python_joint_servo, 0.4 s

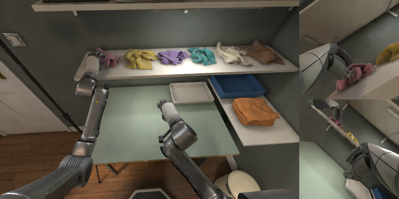R joints -5 13 -38 122 -30 -48 32, 531 -94 1053, 57 7 -82, 79 24 56, 32, tips 15 26 134, 25 75 135, 6 75 136, -11 76 131. L joints 23 6 -4 90 -12 -10 21, 802 222 1203, 90 -12 -42, -42 6 -91, 23, tips 15 -31 134, 25 -70 135, 6 -70 135, -11 -70 131. Torso joints 928. Base. Camera 132 -4 1623, 65 -4 -76, -6 -100 0
right.servo_j([-0.085, 0.221, -0.659, 2.134, -0.521, -0.833, 0.556])
right.gripper.move(0.032)
right.move_thumb(0.015, 0.026, 0.134)
right.move_index(0.025, 0.075, 0.135)
right.move_middle(0.006, 0.075, 0.136)
right.move_ring(-0.011, 0.076, 0.131)
left.servo_j([0.405, 0.111, -0.070, 1.572, -0.214, -0.177, 0.359])
left.gripper.move(0.023)
left.move_thumb(0.015, -0.031, 0.134)
left.move_index(0.025, -0.070, 0.135)
left.move_middle(0.006, -0.070, 0.135)
left.move_ring(-0.011, -0.070, 0.131)
torso.move(0.928)
base.move(0.000, 0.000, 0.000)

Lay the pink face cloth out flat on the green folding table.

right.move_middle(0.006, 0.074, 0.136)
left.servo_j([0.408, 0.107, -0.068, 1.561, -0.215, -0.170, 0.356])
left.gripper.move(0.009)
left.move_thumb(0.017, -0.038, 0.134)
left.move_index(0.025, -0.064, 0.135)
left.move_middle(0.006, -0.061, 0.135)
left.move_ring(-0.011, -0.062, 0.131)
base.move(0.000, 0.000, 0.001)
